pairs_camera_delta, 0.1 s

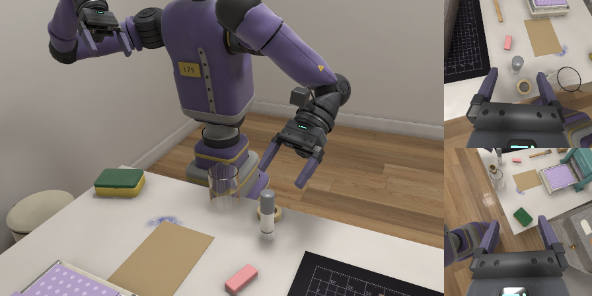R -234 -207 748, 44 86 -27, -71 15 -69, 68. L 102 41 610, -55 81 -21, -70 -31 64, 68. Camera 459, -6 -87 -49

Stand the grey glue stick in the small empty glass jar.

R: position x=+0 y=+0 z=+0 rotation rx=-0.1 ry=+0.0 rz=+0.0 | L: position x=-4 y=+5 z=-1
